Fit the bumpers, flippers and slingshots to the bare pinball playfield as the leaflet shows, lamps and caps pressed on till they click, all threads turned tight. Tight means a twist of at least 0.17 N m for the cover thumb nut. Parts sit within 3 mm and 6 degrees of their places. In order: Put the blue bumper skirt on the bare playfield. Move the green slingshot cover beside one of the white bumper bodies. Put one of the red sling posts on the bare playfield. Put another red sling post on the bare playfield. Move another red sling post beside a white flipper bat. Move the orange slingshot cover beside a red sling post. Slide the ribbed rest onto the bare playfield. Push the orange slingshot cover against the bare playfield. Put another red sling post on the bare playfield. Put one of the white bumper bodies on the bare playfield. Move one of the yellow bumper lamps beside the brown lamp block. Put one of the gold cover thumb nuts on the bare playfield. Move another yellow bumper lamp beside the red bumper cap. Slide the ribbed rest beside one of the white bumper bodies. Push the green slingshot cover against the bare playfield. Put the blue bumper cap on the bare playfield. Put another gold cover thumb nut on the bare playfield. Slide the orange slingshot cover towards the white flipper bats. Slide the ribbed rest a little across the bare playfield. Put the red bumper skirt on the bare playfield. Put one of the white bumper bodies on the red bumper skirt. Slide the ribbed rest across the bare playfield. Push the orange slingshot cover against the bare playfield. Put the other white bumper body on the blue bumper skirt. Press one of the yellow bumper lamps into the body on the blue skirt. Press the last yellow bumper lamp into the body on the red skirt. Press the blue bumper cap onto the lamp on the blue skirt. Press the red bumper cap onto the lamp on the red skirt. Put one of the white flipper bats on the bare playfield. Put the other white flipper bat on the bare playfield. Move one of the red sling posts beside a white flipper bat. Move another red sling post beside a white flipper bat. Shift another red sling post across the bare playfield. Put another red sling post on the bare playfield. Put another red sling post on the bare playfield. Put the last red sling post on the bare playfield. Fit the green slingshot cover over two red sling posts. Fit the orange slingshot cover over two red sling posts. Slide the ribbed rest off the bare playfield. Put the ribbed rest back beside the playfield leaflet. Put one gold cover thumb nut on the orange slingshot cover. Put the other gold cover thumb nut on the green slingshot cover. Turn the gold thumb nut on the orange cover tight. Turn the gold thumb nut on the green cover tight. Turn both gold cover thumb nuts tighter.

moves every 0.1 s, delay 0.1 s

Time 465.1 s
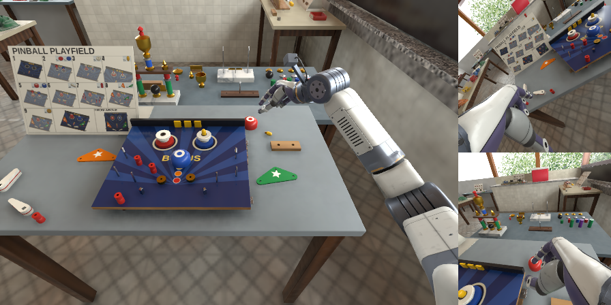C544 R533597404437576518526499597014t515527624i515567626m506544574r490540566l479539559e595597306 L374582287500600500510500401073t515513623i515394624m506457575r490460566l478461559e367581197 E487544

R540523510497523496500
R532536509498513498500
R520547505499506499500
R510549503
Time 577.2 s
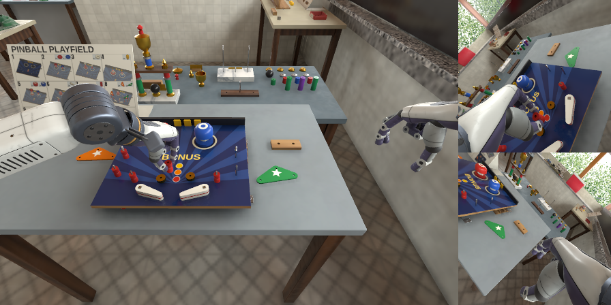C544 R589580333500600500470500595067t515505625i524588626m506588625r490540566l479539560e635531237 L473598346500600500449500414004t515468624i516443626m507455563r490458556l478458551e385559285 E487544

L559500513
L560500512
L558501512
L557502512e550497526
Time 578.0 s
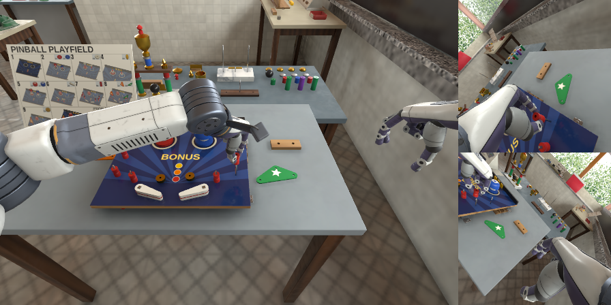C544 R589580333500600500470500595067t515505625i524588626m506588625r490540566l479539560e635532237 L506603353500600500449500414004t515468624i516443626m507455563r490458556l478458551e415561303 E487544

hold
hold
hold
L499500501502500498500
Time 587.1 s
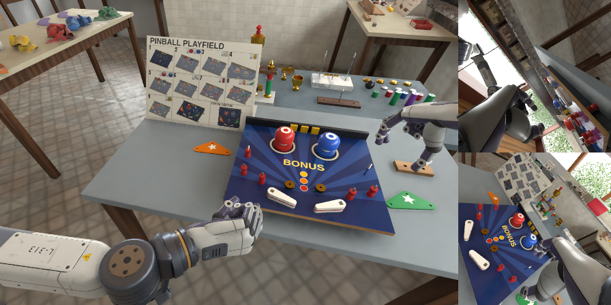C544 R589580333500600500470500595067t515505625i524588626m506588625r490540566l479539560e635532237 L508596312536518592407500537016t515474625i515432625m507456574r490460566l478461560e387577283 E487544

L501519506
L502534511
L503543514
L503540513
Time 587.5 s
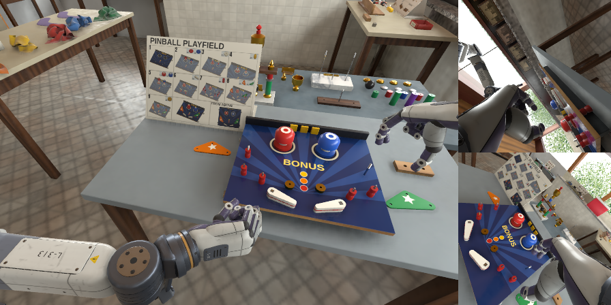C544 R589580333500600500470500595067t515505625i524588626m506588625r490540566l479539560e635532237 L509605315536518592407500537017t515475625i515431626m507456574r490460566l478461560e388586280 E487544

L502529509
L501514504
hold
L500500500
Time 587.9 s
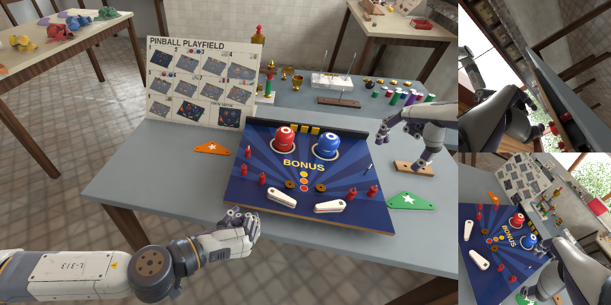C544 R589580333500600500470500595067t515505625i524588626m506588625r490540566l479539560e635532237 L509615318536517592407500537017t515475625i515431626m507456574r490460566l478461560e389592277 E487544

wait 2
L500507501
L500515503
L501527505e504520488
L501533507e506525485
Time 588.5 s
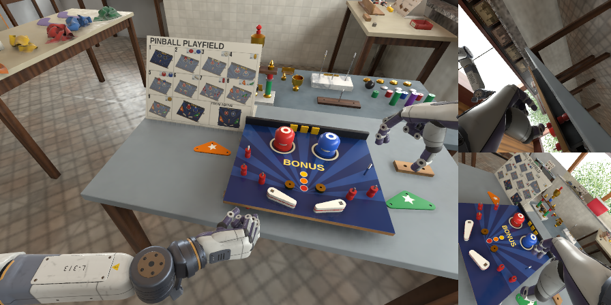C544 R589580333500600500470500595067t515505625i524588626m506588625r490540566l479539560e635532237 L509619319536517592407500537017t515475625i515431626m507456574r490460566l478461560e389596274 E487544

L502529511e508521489
L503518516e508513497
L505506520501500500500e509504506
L505503521e508500509
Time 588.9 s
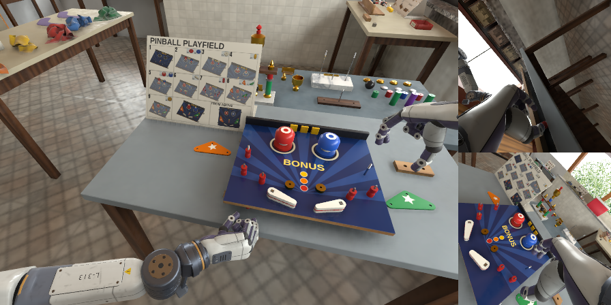C544 R589580333500600500470500595067t515505625i524588626m506588625r490540566l479539560e635532237 L511628325536517592407500537017t515475625i515431626m507456574r490460566l478461560e393602272 E487544

L505500520
L504500517
L503499513
L502499510
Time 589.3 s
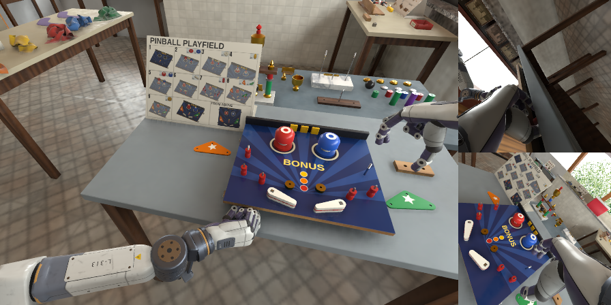C544 R589580333500600500470500595067t515505625i524588626m506588625r490540566l479539560e635532237 L512628331536517592407500537017t515475625i515431626m507456574r490460566l478461560e395601275 E487544

hold
hold
hold
Lt500501500
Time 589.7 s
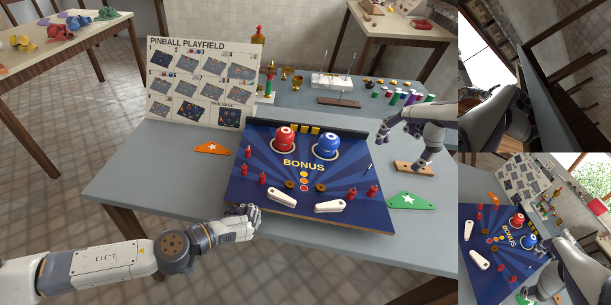C544 R589580333500600500470500595067t515505625i524588626m506588625r490540566l479539560e635532237 L513628333536517592407500537017t515475624i515431626m507456574r490460566l478461560e396601276 E487544

hold
Lt500495500i500505500
Lt500496500
Lt500495500i500506500
Lt500496500i501506500
Lt500496500i501506500
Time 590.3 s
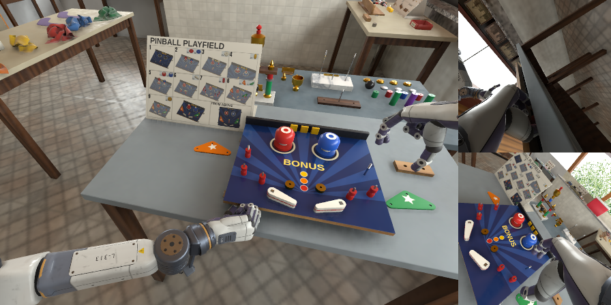C544 R589580333500600500470500595067t515505625i524588626m506588625r490540566l479539560e635532237 L513628333536517592407500537009t515471624i515437626m507456574r490460566l478461560e396601276 E487544

Lt500496500i501506500
Lt500496500i501506500
Lt500497499i500503499l501500499
Lt500493498i501507497m500500498r500500498l501499498
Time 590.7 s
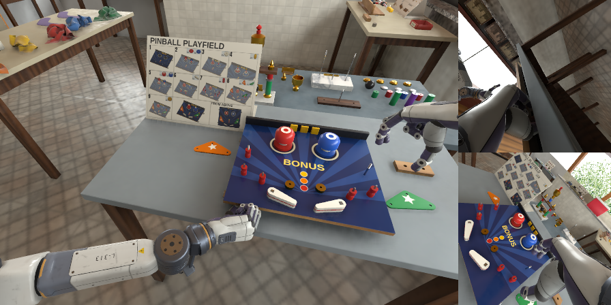C544 R589580334500600500470500595067t515505625i524588626m506588625r490540566l479539560e635532237 L513628333536517592407500537006t515469625i516441626m507456574r490460566l478461560e396601276 E487544

Lt500490497i501510496m500500497r500500497l501500497
Lt501490497m500500497r500500497l501500497
Lt501489497m500500497r500500497l501500497
Li502510497m500500497r500500497
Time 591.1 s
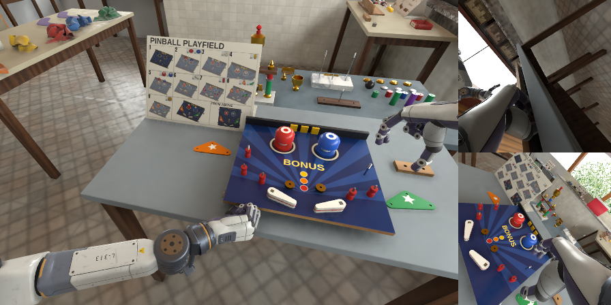C544 R589580333500600500470500595067t515505625i524588626m506588625r490540566l479539560e635532237 L513628333536517592407500537004t515468624i516442625m507456571r490460563l479461557e396601276 E487544

Lt500493498i501507498m500500497r500500497l500500498
Lt500492498i501508497m500500497r500500497l500500498
Lt500495499i500505498m500500497r500499498
Lt500496499l500499499
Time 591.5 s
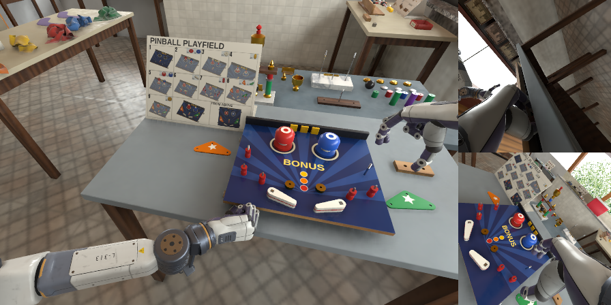C544 R589580333500600500470500595067t515505625i524588626m506588625r490540566l479539560e635532237 L513628333536517592407500537005t515468624i516441625m507456566r490460559l479461554e396601276 E487544

Li501505499r500498500
Lm500500501r500499501l500499501
hold
hold
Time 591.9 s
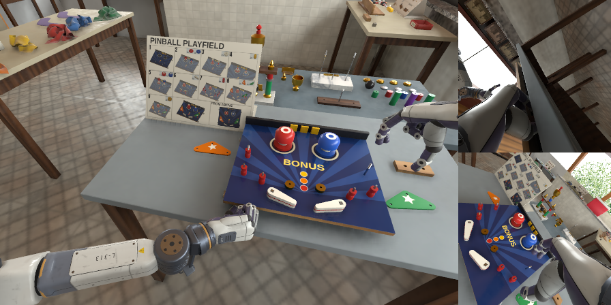C544 R589580333500600500470500595067t515505625i524588626m506588625r490540566l479539560e635532237 L513628333536517592407500537005t515468624i516441626m507456567r490458560l478459554e396601276 E487544

L500500498
L499500494
L497500487
L495500481
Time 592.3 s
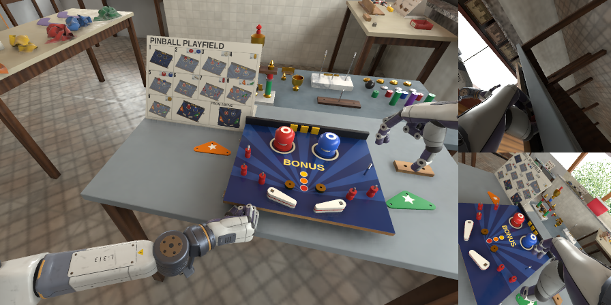C544 R589580333500600500470500595067t515505625i524588626m506588625r490540566l479539560e635532237 L512628331536517592407500537005t515468624i516441626m507456567r490458560l478459554e395601275 E487544

L495500478
L496500479
L497500484
L498501488
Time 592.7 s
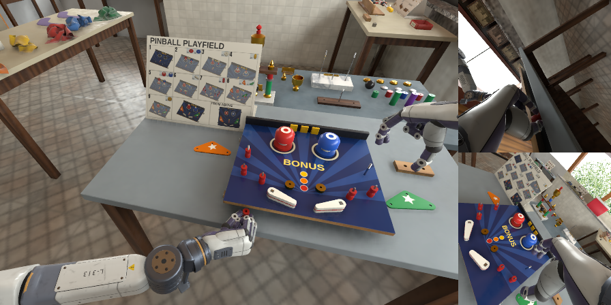C544 R589580333500600500470500595067t515505625i524588626m506588625r490540566l479539560e635532237 L510628323536517592407500537005t515468624i516441626m507456567r490458560l478459554e392602271 E487544

L498501494
hold
hold
hold
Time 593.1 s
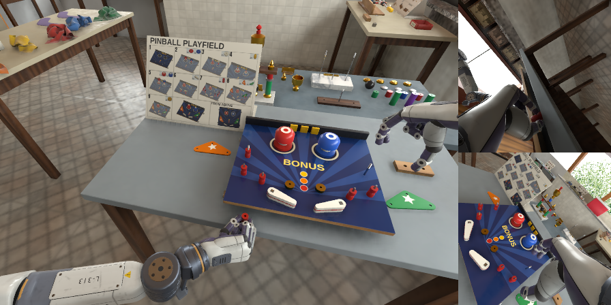C544 R589580333500600500470500595067t515505625i524588626m506588625r490540566l479539560e635532237 L510628321536517592407500537005t515468624i516441626m507456567r490458560l478459554e391602270 E487544

Lt500498499i500503499
Lt501500500i500500501
Lt500502500i500498500
Lt500504500i500496499
Lt500510500i499488499m500500502r500501502l500501501
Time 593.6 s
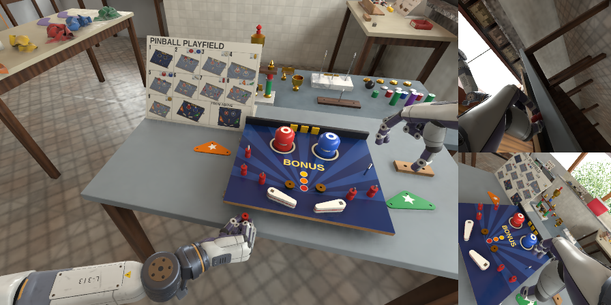C544 R589580333500600500470500595067t515505625i524588626m506588625r490540566l479539560e635532237 L510628321536517592407500537010t515472624i516439626m507456567r490458560l478459554e391602270 E487544

Lt500507500i499489499m500501503r500500502l500501503
Lt500503500i499494500m500501504r500500503l501502503
Li500499500m499501504r500500503l501501503
Lm499500502
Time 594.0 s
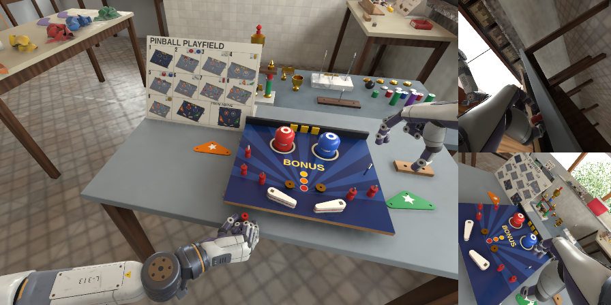C544 R589580333500600500470500595067t515505625i524588626m506588625r490540566l479539560e635532237 L510628321536517592407500537019t515477624i515429625m506457572r490459564l479461558e391602270 E487544

Lm500500502r500500502
Lm500499502l500500501
Li500501500r500501502
L499499496
L498498489
L496494483
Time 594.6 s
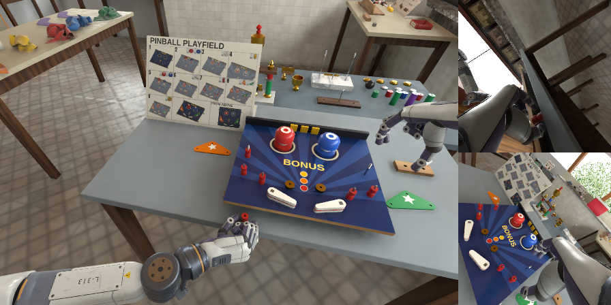C544 R589580333500600500470500595067t515505625i524588626m506588625r490540566l479539560e635532237 L509628319536517592407500537019t515476624i515430625m506456574r490460566l479461559e390602269 E487544

L496487481
L496473486e491479510
L498457492e492466522
L500446498e494457529
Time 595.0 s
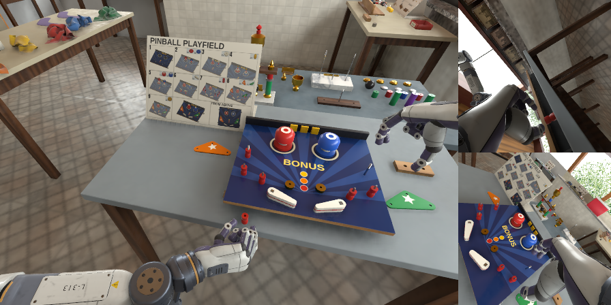C544 R589580333500600500470500595067t515505625i524588626m506588625r490540566l479539560e635532237 L508615314536517592407500537019t515476624i515430625m506456574r490460566l479461559e387595273 E487544

L501442500e497454529
L501448500e499458524
L500462499e498469515
L500478499e499482508
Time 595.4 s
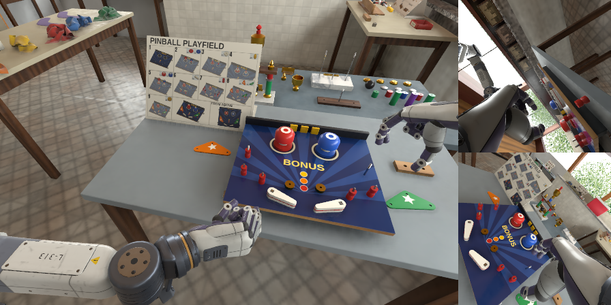C544 R589580333500600500470500595067t515505625i524588626m506588625r490540566l479539560e635532237 L508599314536517592407500537019t515476624i515430625m506456574r490460566l479461559e387579282 E487544

L500490500e499491504
hold
hold
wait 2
L499499502499500499500
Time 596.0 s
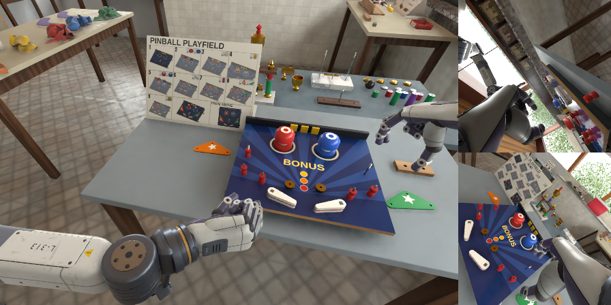C544 R589580333500600500470500595067t515505625i524588626m506588625r490540566l479539560e635532237 L508596314536517592407500537019t515476624i515430625m506456574r490460566l479461559e387577283 E487544

L498498504499498498500
L496497506498497498500e499505496
L495496508497495497500e498508495
L493494512496494495500e497509493
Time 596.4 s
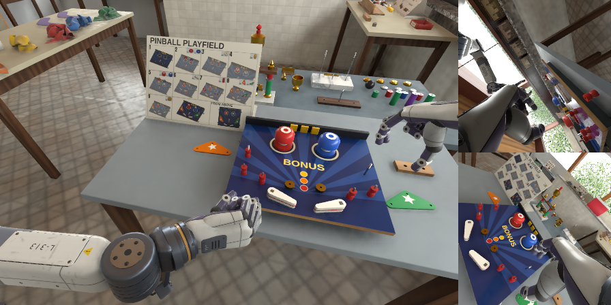C544 R589580333500600500470500595067t515505625i524588626m506588625r490540566l479539560e635532237 L506595317533519593405504532019t515476624i515430625m506456574r490460566l479461559e386578282 E487544

L490493514495492494500e496512491
L487492517494491493500e496514489
L484492519493489493500e496515488
L480492520492488492500e496516486
